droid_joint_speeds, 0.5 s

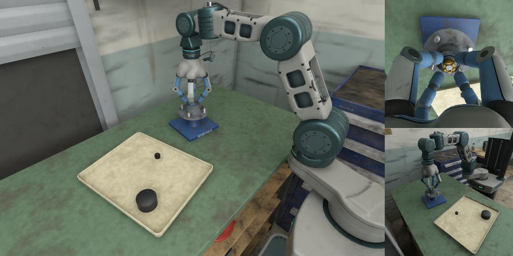R joints 18 -24 25 72 0 83 -123, 649 -14 131, 0 0 -100, -62 78 0, 35, tips 0 -27 158, 27 0 157, 0 27 158, -27 0 157. Torso joints 521. Base. Camera 156 502 525, 56 -58 -60, -73 -68 -2

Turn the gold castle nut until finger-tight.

[0.02, -0.04, 0.01, 0.00, 0.01, -0.01, -0.27, 0.96, 0.000, 0.014, 0.000, -0.014, 0.000, 0.001, 0.000, -0.015, 0.000, 0.017, 0.000, 0.000, 0.000, 0.000, 0.000, 0.000]
